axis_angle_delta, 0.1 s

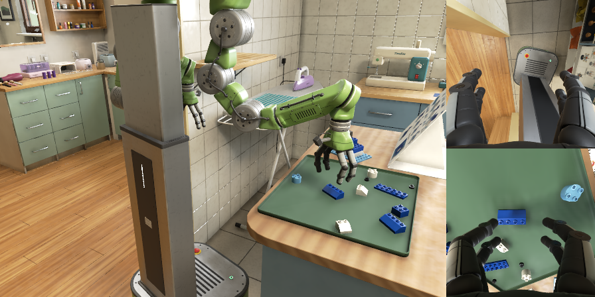R 207 -527 69, 0 0 -100, 30 96 1, 74, tips 19 -45 147, 18 45 146, -18 45 147, -18 -45 147. L 192 200 78, 0 0 -100, 18 -98 0, 126, tips 18 74 147, 18 -74 147, -18 -74 147, -18 74 147. Base. Camera -705 -986 549, 63 68 -38, 73 -69 -1

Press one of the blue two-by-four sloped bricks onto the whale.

right position: -2.6 -0.9 -1.4; rotation: -0.45 0.58 -0.68 0.6; gripper: 7.4; thumb: 0.0 0.0 0.0; index: 0.0 0.0 0.0; middle: 0.0 0.0 0.0; ring: 0.0 0.0 0.0
left position: 0.0 0.0 0.0
base: 0.0 0.0 0.0
